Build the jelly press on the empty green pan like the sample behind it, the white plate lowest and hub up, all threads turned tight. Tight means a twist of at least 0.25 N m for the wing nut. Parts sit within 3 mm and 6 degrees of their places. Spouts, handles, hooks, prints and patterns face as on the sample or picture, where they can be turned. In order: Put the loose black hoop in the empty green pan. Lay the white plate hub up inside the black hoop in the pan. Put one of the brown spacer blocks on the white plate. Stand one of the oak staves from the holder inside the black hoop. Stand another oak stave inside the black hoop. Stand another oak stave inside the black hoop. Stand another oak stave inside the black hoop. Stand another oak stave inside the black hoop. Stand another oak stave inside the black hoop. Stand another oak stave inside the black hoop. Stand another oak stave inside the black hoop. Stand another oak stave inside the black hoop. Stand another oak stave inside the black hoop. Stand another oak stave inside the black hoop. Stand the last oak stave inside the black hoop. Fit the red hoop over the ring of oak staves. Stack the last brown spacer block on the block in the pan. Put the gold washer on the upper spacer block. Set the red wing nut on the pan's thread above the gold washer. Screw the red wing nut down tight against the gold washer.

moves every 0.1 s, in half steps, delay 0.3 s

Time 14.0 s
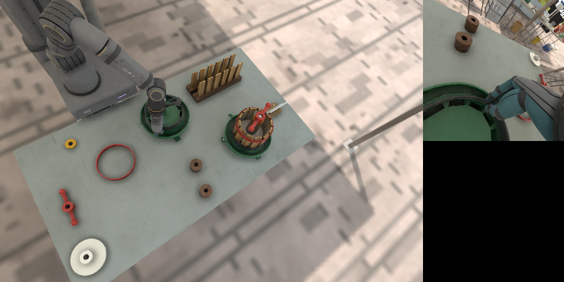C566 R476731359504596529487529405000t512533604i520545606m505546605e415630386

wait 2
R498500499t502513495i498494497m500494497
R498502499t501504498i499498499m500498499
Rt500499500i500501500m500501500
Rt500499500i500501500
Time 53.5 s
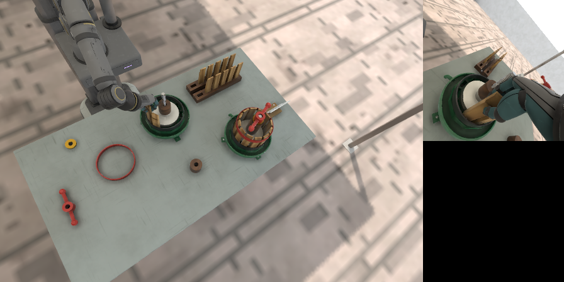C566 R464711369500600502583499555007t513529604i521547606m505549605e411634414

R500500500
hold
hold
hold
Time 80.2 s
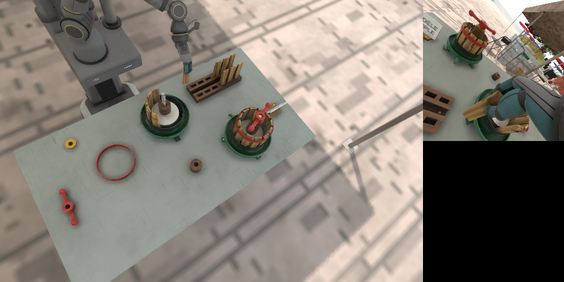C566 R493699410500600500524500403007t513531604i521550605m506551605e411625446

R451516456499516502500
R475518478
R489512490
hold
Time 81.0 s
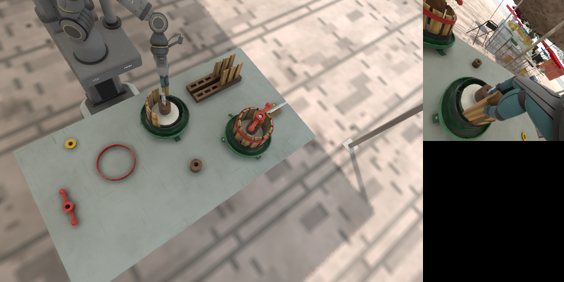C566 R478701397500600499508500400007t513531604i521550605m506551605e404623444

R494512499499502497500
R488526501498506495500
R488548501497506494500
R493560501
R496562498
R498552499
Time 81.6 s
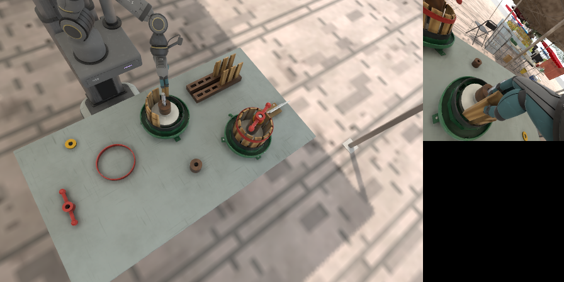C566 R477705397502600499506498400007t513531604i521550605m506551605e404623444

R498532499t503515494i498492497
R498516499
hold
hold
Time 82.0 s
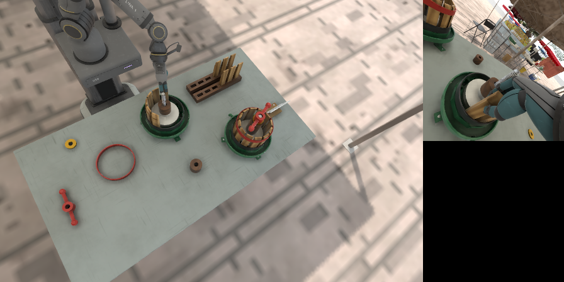C566 R476713397503600498505498400007t513531604i521550605m506551605e409624444

hold
R501512498t501511496i499494498m499495498
R501522498t500504499i500498499m500498499
R501524498t500499500i500501500m500501500
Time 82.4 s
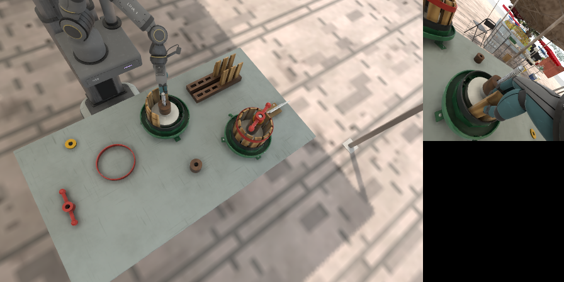C566 R476715397503600498505498400007t513531604i520550605m506551605e409624444

Rt500499500i500501500
Rt500499500i500502500m500502500
R498496499t500498500i500503500m500503500
R498484499t501496500i500504500m500504500
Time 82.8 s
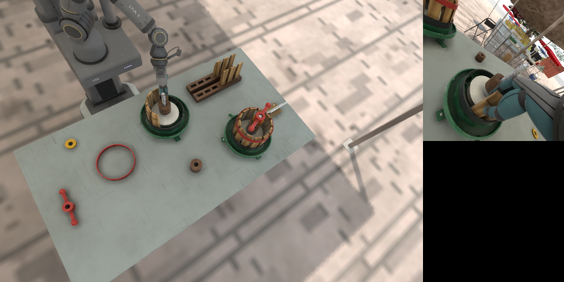C566 R477718397503600498505498400010t513529605i520551605m506552605e411625443

R498468499t500495500
R499444497i500501500m500501500
R504428500500498500500t500497500i500501500m500501500
R531428514502490501500t500497500i500502500m500501500
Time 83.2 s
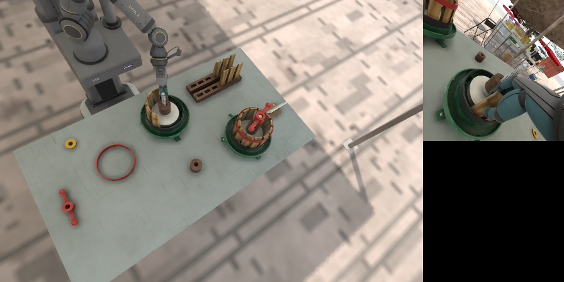C566 R476716397503600498505498400017t513526605i520555605m506555605e410624443

R563442530501482503500t500498500
R600468550503474504500m500501500
R622490561503468504500
R634510567503464504500
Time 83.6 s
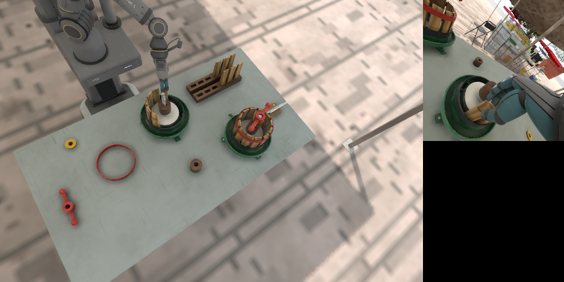C566 R481705399502600498510498400022t513522605i520557605m506556605e406623444

R638518569502462501500
R638526569502464501500
R638530569502462501500
R633538569500462500500
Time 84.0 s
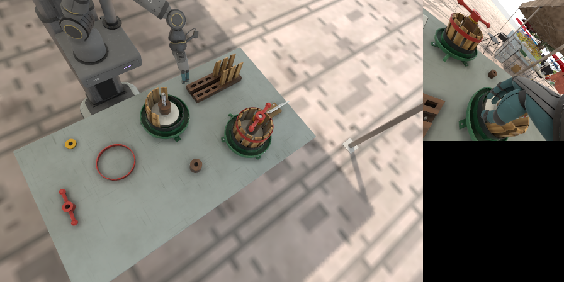C566 R502704410500600500528500404023t513522605i520557605m506557605e419628444

R626544565501464498500
R606550557501470498500
R583552548501476498500
R562552537
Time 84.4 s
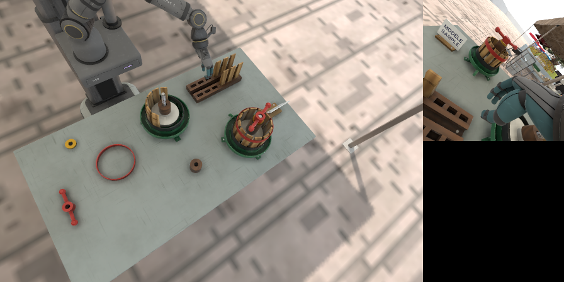C566 R524710422499600500548501412023t513522605i520557605m506557605e435639445

R549552532
R543550529
R540550527t500504500i500497500m500497500
R535544523499500497500t500506500i500495500m500495500
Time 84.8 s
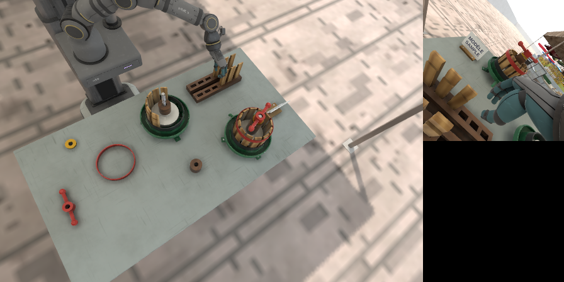C566 R537719429499600500557501418023t513522605i520557605m506557605e444650447

R527536517
R517520511t500505500i500495500m500495500
Rt500505500i500495500m500495500
Rt500505500i500495500m500495500
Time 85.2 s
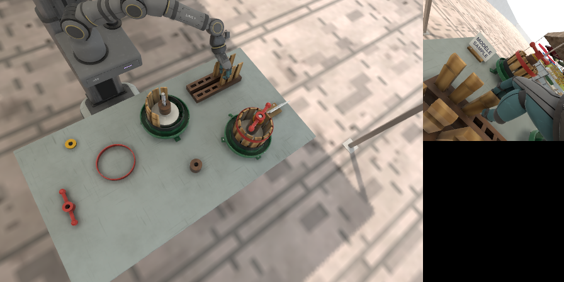C566 R543727433499600500557500418014t513526605i520553605m506553605e450660449

Rt500500499m499500500
Rt500507498i499498499m499498499
Rt501513495i498496498m499495497
R498492499t502517494i498494498m500493497
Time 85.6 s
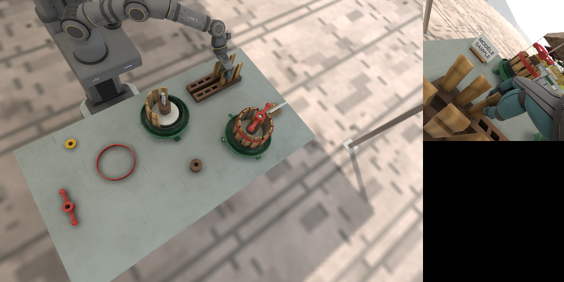C566 R544728434500600500557500418010t513528605i521549606m505550606e451661449

R498476499i499493498
R496452498i499492497m500493497
R496426495500504500500
R476412481502518501500
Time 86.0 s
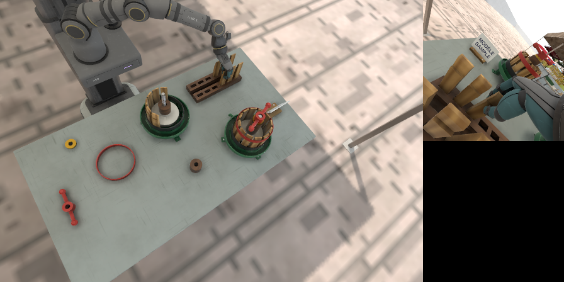C566 R544727434500600500557500418007t513530604i520550606m505550605e450661449

R444410460501536503500
R410420435501552503500
R387434419499562502500
R373446410499566502500
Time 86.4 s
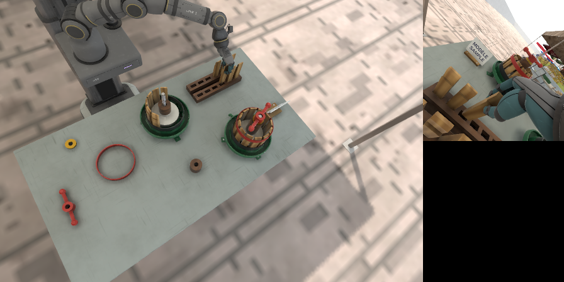C566 R541714432500600500550500414007t513530604i520550605m505550605e448655449

R368452407499568502500
R365456408501568503500
R364460407502566501500
R364468407500564500500
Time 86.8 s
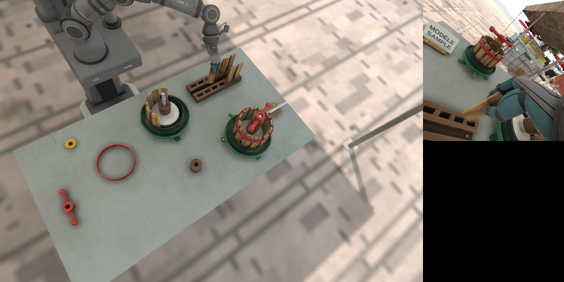C566 R519703416499600500512500401007t513530604i520550605m505550605e438642447

R365476408498564499500
R382490419497558501500
R407506436500546500500
R438518459500532500500
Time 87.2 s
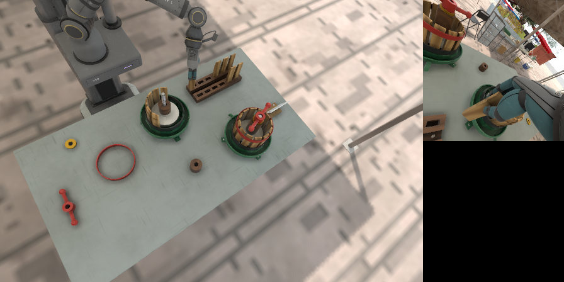C566 R499698403500600501479501402007t513530604i520550605m505550605e427633444

R467520476
R485514490499508502500
hold
hold
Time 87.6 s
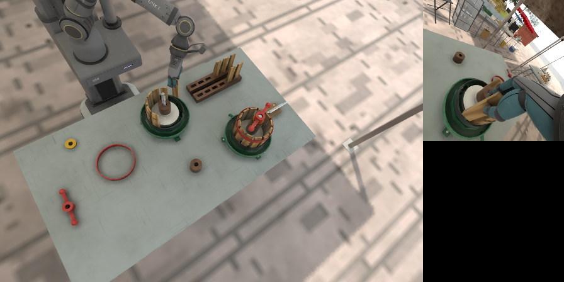C566 R487700394501600501458501409007t513530604i520550605m505550605e423630442

hold
R495512502497500501500
R491526504494500503500
R491546504
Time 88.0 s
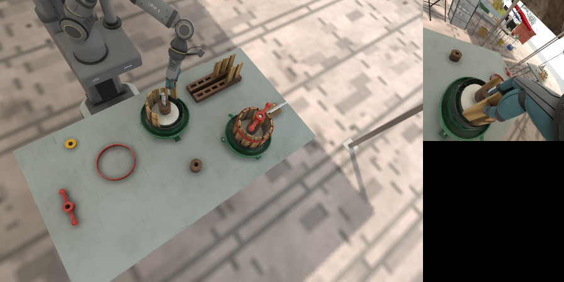C566 R487701394500600500457500410007t513530604i520550605m505550605e424631442

R495560502
R497562501
R498552499
R498532499
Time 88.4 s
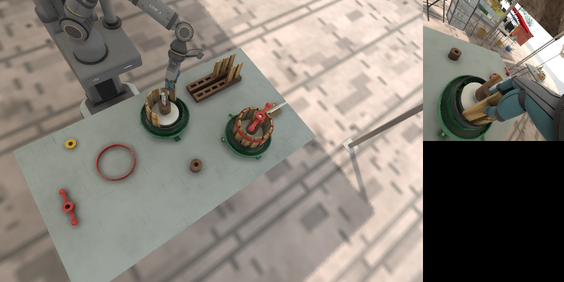C566 R485707395498600497457497410007t513530604i520550605m505550605e425632442

hold
R498504499
hold
hold
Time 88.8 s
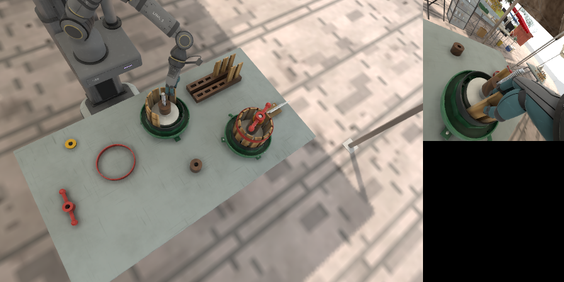C566 R485714395498600497457497410007t513530604i520550605m505550605e428633442

Rt501514495m499492496
R499506497t501507498i499496499m500496498
R499518497t500501500i500500501m501500500
R499522497t500499500i500501500m500501500
R498518499t500499500i500502500m500502500
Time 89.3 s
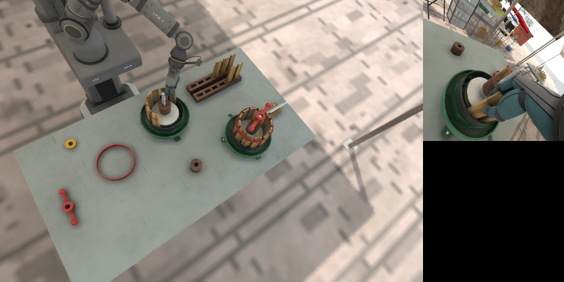C566 R485715395498600497457497410008t513529604i520550605m505550605e428633442

R498508499t500498500i500502499m500502500
R498502499t500498500i500503500m500503500
Rt500496500i500503500m500504500
Rm500503500
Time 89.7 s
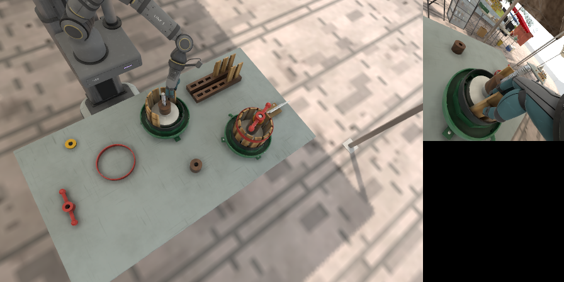C566 R485718395498600497457497410012t513528605i520552605m506552605e429634442

hold
hold
hold
R498494499
R498482499e499484497
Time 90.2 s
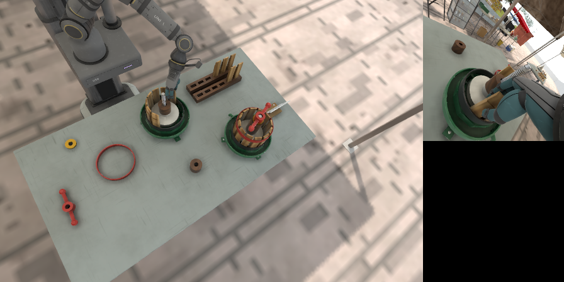C566 R485718395498600497457497410019t512524605i520555606m506556605e429634442

R498462499e499466497
R499444497e499450497
R499436497e498444499
R499438497e498444499
R498442499e500446500
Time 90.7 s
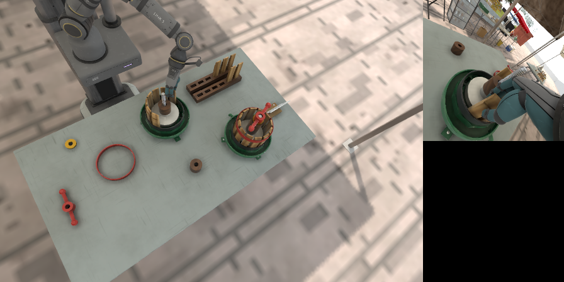C566 R485711395498600497457497410019t512524605i520555606m506556605e429630442

R498448499e502448501
R498458499e504450500
Re505466498
hold
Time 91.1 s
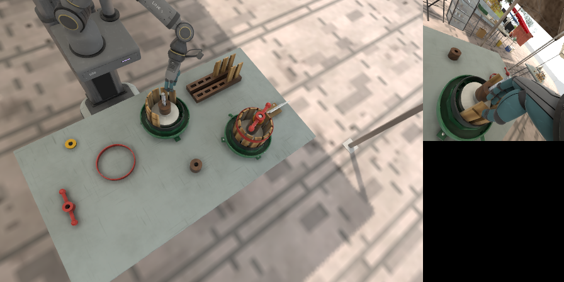C566 R485703395498600497457497410019t512524605i520555606m506556605e428620442

R499498497
hold
hold
R498498499
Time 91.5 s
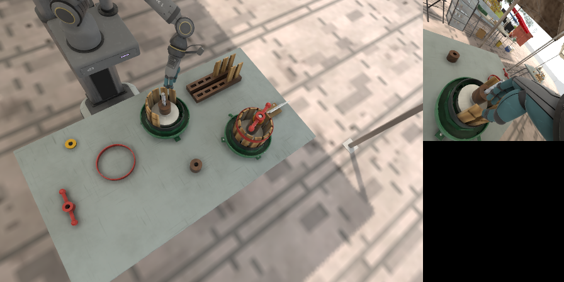C566 R485700395498600497457497410019t512524605i520555606m506556605e429616442

hold
B502503500
B508512500
B517525501
B526537501
B532545501
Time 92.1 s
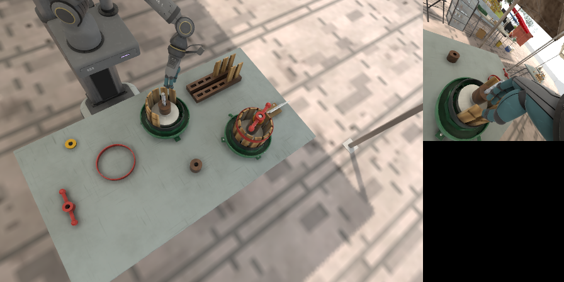C566 R486699395498600497457497410019t512524605i520555606m506556605e431616442

B535550501
B535550501
B532546501
B526537501
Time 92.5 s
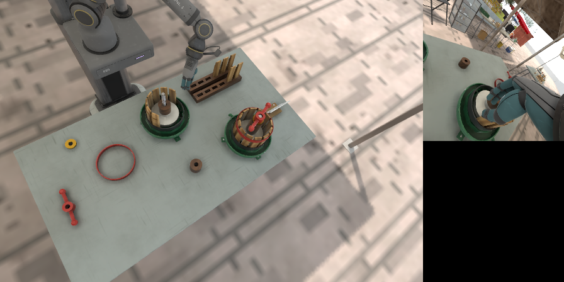C566 R511700395498600497458497409019t512524605i520555606m506556605e451616442

B518525500
B508512500
hold
hold
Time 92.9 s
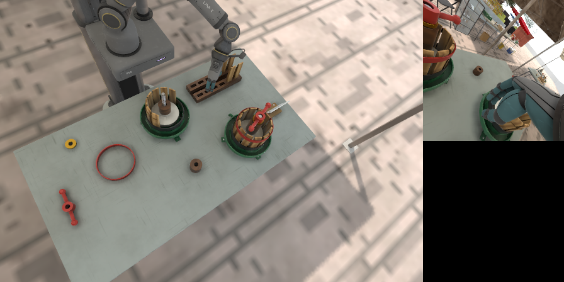C566 R528700395498600497458497409019t512524605i520555606m506556605e470616442

hold
hold
hold
hold
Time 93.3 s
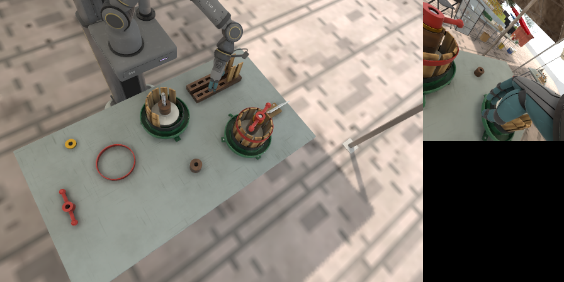C566 R528700395498600497458497409019t512524605i520555606m506556605e471616442

hold
R499490506500492500500t500498500i500502500m500501500
R497484519499482497500
R495484552498464495500
R493492582497448492500
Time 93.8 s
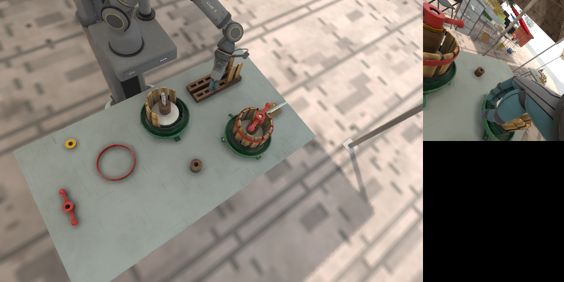C566 R528700396498600497458497409019t512524605i520555606m506556605e471616442

R492510613497432489500
R490524630498422487500
R490542639501416485500
R490552635506414485500
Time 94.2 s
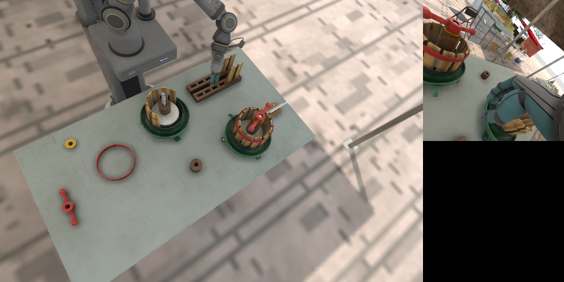C566 R528698407503600496483496401022t512522605i520557606m506557605e462610446

R492562618507418486500
R492566597510426489500
R492562566510442494500
R494548537511460497500
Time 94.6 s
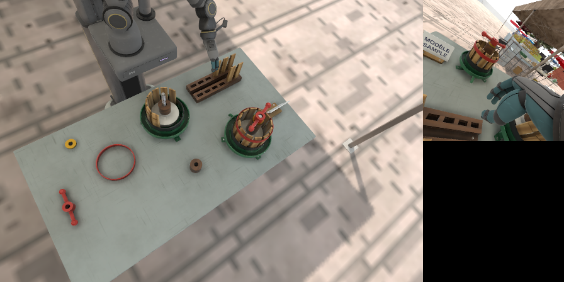C566 R527706430513599500531496405022t512522605i520557606m506557605e453606450

R497530514507478499500
hold
hold
hold
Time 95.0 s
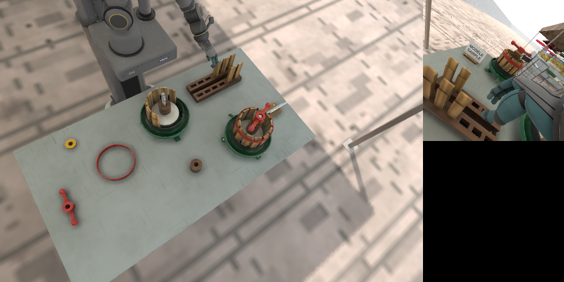C566 R526715439514599509556500417022t512522605i520557606m506557605e454607451

hold
hold
hold
R499496497
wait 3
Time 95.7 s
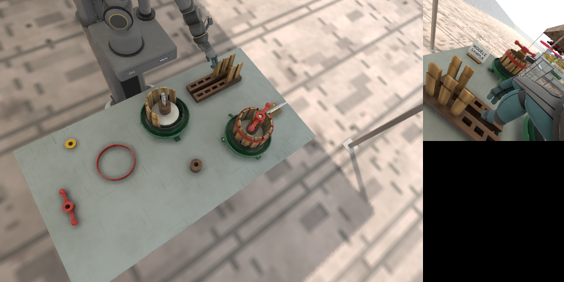C566 R526715439514599510557500418022t512522605i520557606m506557605e455607451

hold
R505508503
R511518508
R523534517
R532544521
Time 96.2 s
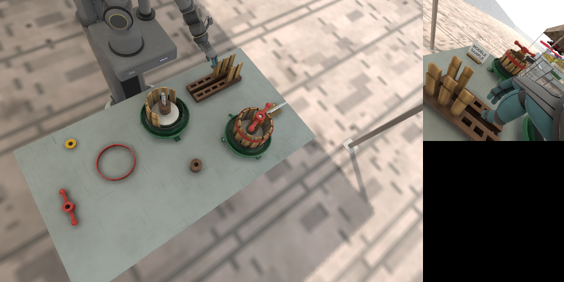C566 R526715439514599510557500418022t512522605i520557606m506557605e455607451

R534550525
R536548526t500504500i500496500m500497500
R531540523t500506500i500494500m500494500
R523530517
